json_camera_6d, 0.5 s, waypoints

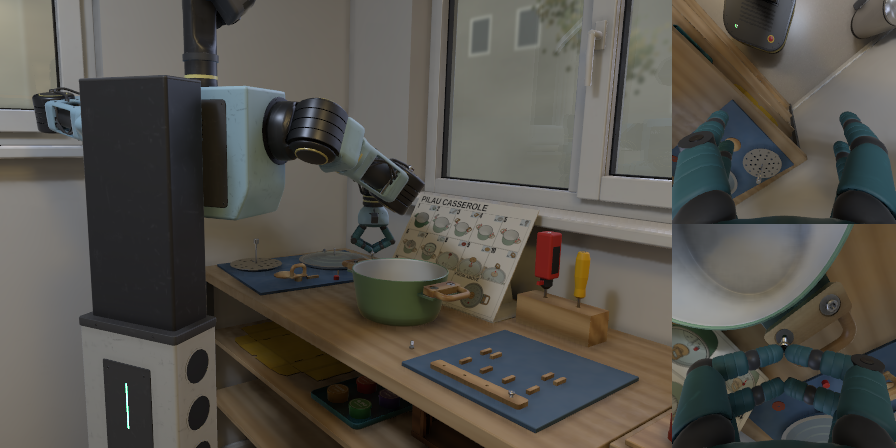R 99 83 1503, -2 99 16, -100 -2 1, 1, tips 19 -8 109, 19 9 109, -19 7 108, -19 -7 108. L -391 -86 1454, -1 99 16, -99 -3 12, 112, tips 19 66 131, 19 -66 131, -19 -66 131, -19 66 131. Base. Camera 446, 1 -99 -16
{"right": {"position": [0.099, 0.083, 1.503], "rotation": [-0.016, 0.162, -0.987, -1.000, -0.018, 0.013], "gripper": 0.001, "thumb": [0.019, -0.008, 0.109], "index": [0.019, 0.009, 0.109], "middle": [-0.019, 0.007, 0.108], "ring": [-0.019, -0.007, 0.108]}, "left": {"position": [-0.391, -0.086, 1.454], "rotation": [-0.128, 0.153, -0.980, -0.992, -0.034, 0.125], "gripper": 0.112, "thumb": [0.019, 0.066, 0.131], "index": [0.019, -0.066, 0.131], "middle": [-0.019, -0.066, 0.131], "ring": [-0.019, 0.066, 0.131]}, "base": [0.000, 0.000, 0.000]}

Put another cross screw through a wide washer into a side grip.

{"right": {"position": [0.098, 0.086, 1.503], "rotation": [-0.016, 0.162, -0.987, -1.000, -0.018, 0.013], "gripper": 0.000, "thumb": [0.019, -0.007, 0.108], "index": [0.019, 0.006, 0.107], "middle": [-0.019, 0.007, 0.108], "ring": [-0.019, -0.007, 0.108]}, "left": {"position": [-0.391, -0.085, 1.455], "rotation": [-0.128, 0.153, -0.980, -0.992, -0.035, 0.125], "gripper": 0.112, "thumb": [0.019, 0.066, 0.131], "index": [0.019, -0.066, 0.131], "middle": [-0.019, -0.066, 0.131], "ring": [-0.019, 0.066, 0.131]}, "base": [0.000, 0.000, 0.000]}
